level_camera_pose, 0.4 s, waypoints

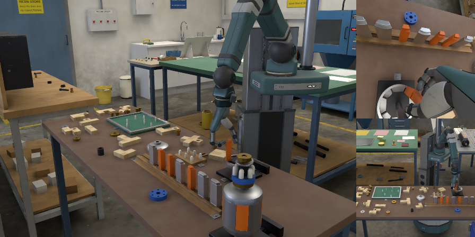R 186 439 1130, 60 80 -8, -79 60 10, 20, tips 15 37 125, 23 71 99, 5 74 104. Base. Camera 569, -1 29 96, 100 2 0
R547610533560580492421560510020t500500500i500500500m500500500 B500500500

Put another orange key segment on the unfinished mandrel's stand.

R543601533560580499420560502021i500499500m500499500
